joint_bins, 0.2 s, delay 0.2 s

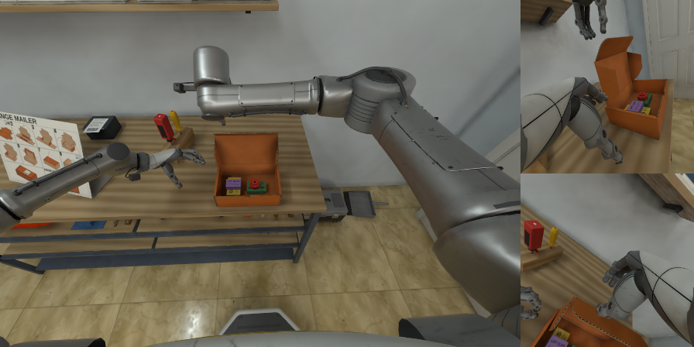R joints 85 23 -76 92 45 -85 90, 713 92 1119, 7 -1 -100, 100 -2 7, 43, tips 14 21 134, 25 81 136, 6 81 135, -11 81 131. L joints 36 62 -48 98 115 -32 -31, 629 231 930, -2 -51 -86, -68 64 -35, 104, tips 9 10 133, 24 -108 136, 7 -113 135, -11 -113 131. Torso joints 812. Base. Head -3 50. Camera 134 -1 1506, 64 -3 -77, -5 -100 0

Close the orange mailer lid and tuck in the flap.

128 128 128 128 128 128 128 107 128 128 128 128 128 128 128 128 128 128 128 128 127 120 132 115 139 124 139 255 128 128 128 128 128 128 128 128 128 128 128 128 128 128 128 128 128 128
